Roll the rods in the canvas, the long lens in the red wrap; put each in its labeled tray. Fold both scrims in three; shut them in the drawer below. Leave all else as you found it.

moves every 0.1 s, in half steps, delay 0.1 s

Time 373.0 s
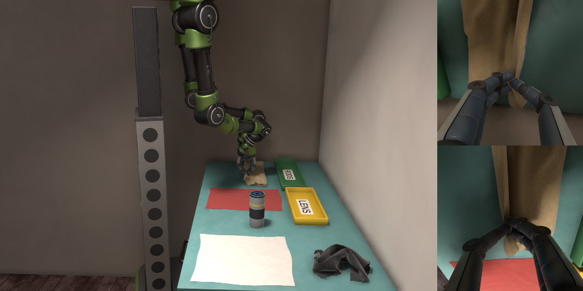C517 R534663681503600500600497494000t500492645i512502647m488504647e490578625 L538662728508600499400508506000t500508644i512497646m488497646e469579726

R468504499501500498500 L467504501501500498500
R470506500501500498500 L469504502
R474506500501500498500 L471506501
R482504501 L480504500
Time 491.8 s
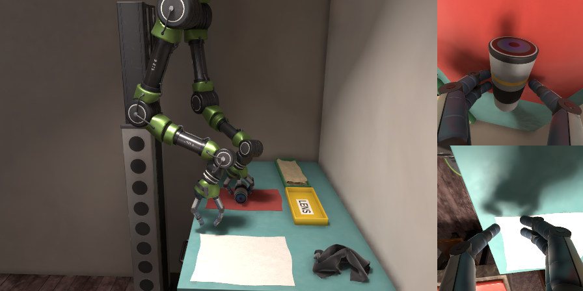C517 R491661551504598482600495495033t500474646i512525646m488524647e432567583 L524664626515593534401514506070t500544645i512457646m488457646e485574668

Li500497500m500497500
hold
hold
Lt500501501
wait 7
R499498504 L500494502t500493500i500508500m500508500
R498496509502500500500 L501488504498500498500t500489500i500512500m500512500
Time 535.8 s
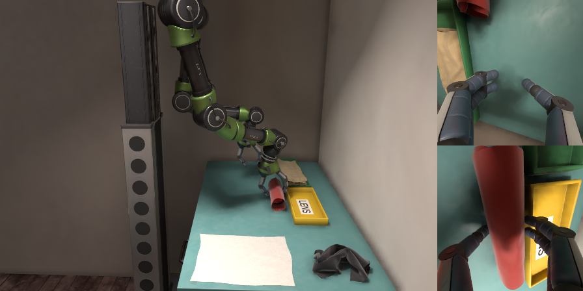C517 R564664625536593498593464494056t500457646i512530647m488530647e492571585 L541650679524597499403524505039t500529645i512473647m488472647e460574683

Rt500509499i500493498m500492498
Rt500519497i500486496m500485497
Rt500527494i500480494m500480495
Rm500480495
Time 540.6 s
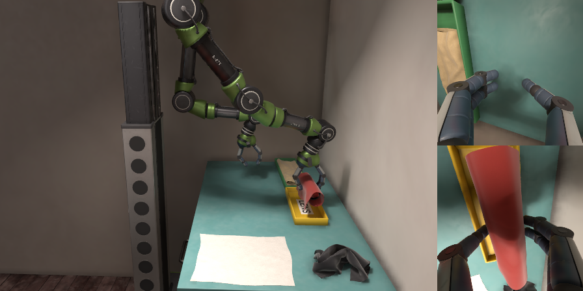C517 R594648602516599500599484494054t500458645i512528646m488530647e525556584 L541650679524597499403524505039t500529645i512473647m488472647e460574683

hold
hold
hold
hold
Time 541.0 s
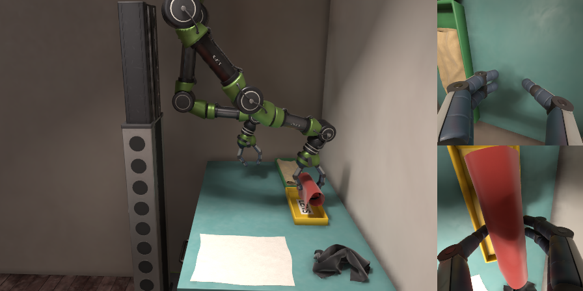C517 R594648602516599500599484494054t500458645i512528646m488530647e525556584 L541650679524597499403524505039t500529645i512473647m488472647e460574683

hold
hold
hold
hold
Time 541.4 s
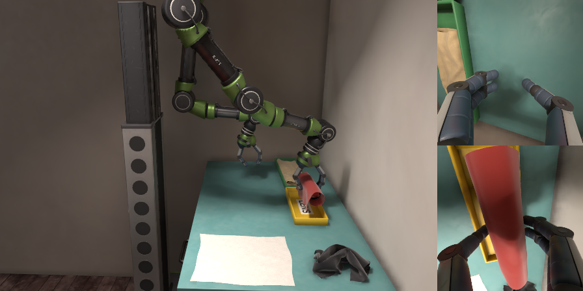C517 R594648602516599500599484494054t500458645i512528646m488530647e525556584 L541650679524597499403524505039t500529645i512473647m488472647e460574683

hold
hold
hold
hold
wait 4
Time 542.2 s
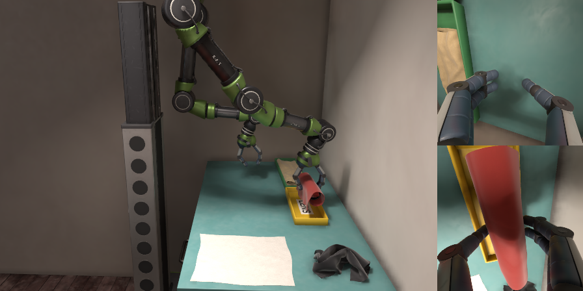C517 R594648602516599500599484494054t500458645i512528646m488530647e525556584 L541650679524597499403524505039t500529645i512473647m488472647e460574683

hold
hold
hold
hold
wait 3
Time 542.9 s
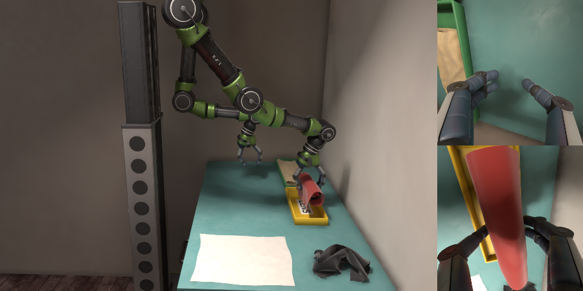C517 R594648602516599500599484494054t500458645i512528646m488530647e525556584 L541650679524597499403524505039t500529645i512473647m488472647e460574683

hold
hold
hold
hold
hold
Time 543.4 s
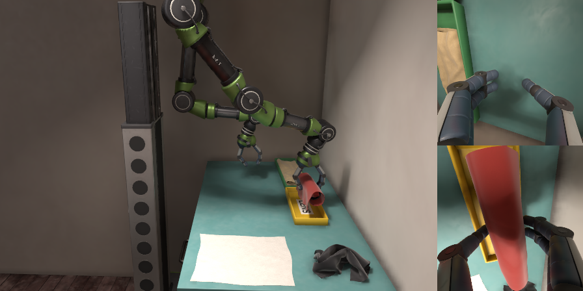C517 R594648602516599500599484494054t500458645i512528646m488530647e525556584 L541650679524597499403524505039t500529645i512473647m488472647e460574683

hold
hold
hold
hold
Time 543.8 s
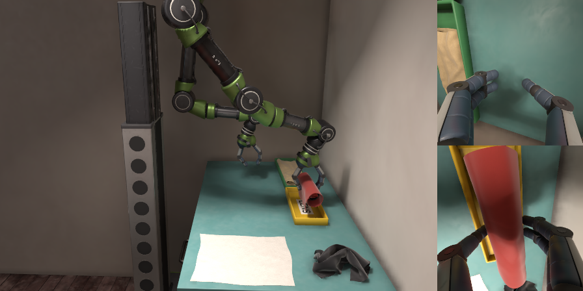C517 R594648602516599500599484494054t500457645i512527646m488528646e525556584 L541650679524597499403524505039t500529645i512473647m488472647e460574683

hold
hold
hold
hold
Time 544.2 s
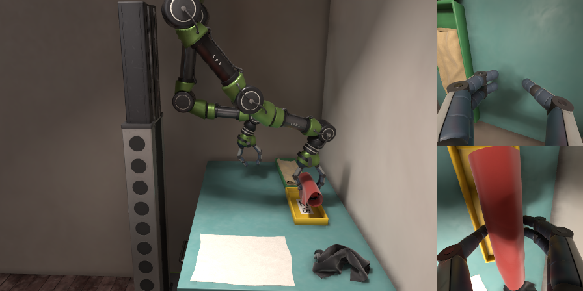C517 R594648602516599500599484494054t500457645i512527646m488528646e525556584 L541650679524597499403524505039t500529645i512473647m488472647e460574683

hold
hold
hold
hold
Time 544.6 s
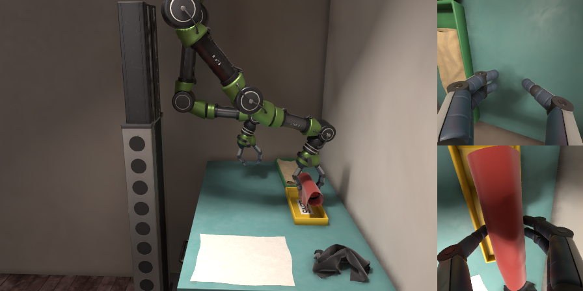C517 R594648602516599500599484494054t500457645i512527646m488529647e525556584 L541650679524597499403524505039t500529645i512473647m488472647e460574683

hold
hold
hold
hold
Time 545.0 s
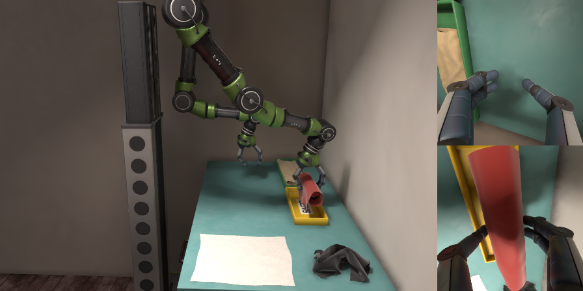C517 R594648602516599500599484494054t500457645i512528646m488529647e525556584 L541650679524597499403524505039t500529645i512473647m488472647e460574683

hold
R498502500e507500503 L498504498
R498516500e504514501 L498518498e500520500
R498530500e504532501 L498534498e500536500
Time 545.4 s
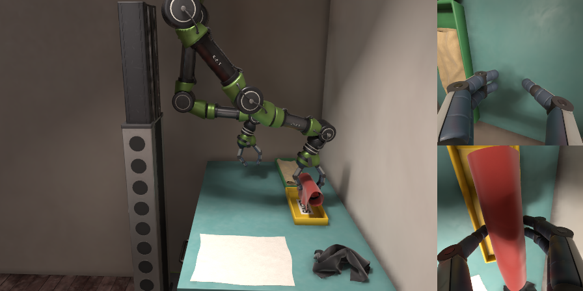C517 R594649602516599500599484494054t500458645i512527646m488529647e525556584 L541651679524597499403524505039t500529645i512473647m488472647e460575683

R496538499e502544502 L498542500e500546500
R498532498e502538502 L498536500e500540500
R498518498e504520501 Le500524500
Re506506501
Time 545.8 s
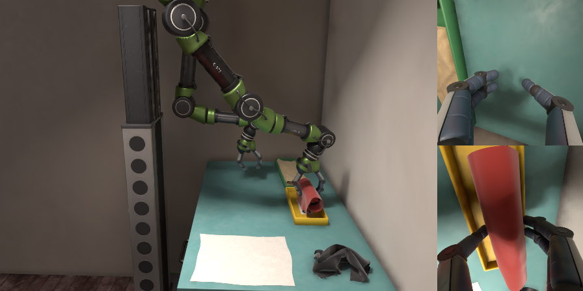C517 R594656602516599500599484494054t500458645i512527646m488529647e525563584 L541657679524597499403524505039t500529645i512473647m488472647e460581683

hold
hold
hold
hold
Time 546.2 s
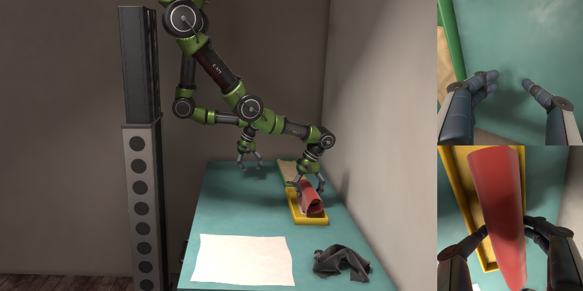C517 R594656602516599500599484494054t500458645i512528646m488529647e525563584 L541657679524597499403524505039t500529645i512473647m488472647e460581683

hold
hold
hold
hold
